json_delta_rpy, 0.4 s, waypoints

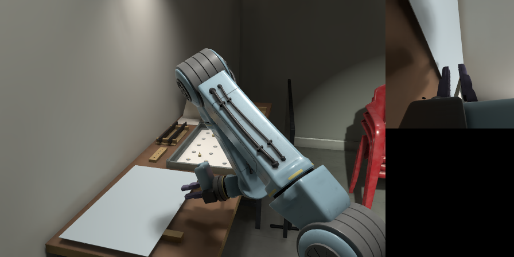R 426 -301 63, 94 -2 -34, 35 1 94, 16. Base. Camera 140 507 583, 29 -89 -35, -95 -30 -3

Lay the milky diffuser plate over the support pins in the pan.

{"arm": {"position": {"x": 5.3, "y": 3.4, "z": -36.4}, "rotation": {"roll": 0.5, "pitch": 1.2, "yaw": 0.0}}, "base": {"forward": 0.0, "left": 0.3, "turn_left": 0.0}}
